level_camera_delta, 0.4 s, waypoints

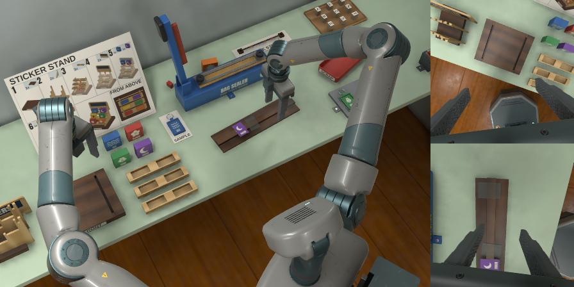R 182 1607 1211, 1 100 1, 46 0 -89, 69. L -380 1376 829, 0 100 0, 55 0 83, 128. Base. Camera 1692, -1 83 55, 100 1 0

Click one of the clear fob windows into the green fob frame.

R432523482500500501500 L500500500500500500500 B500500500
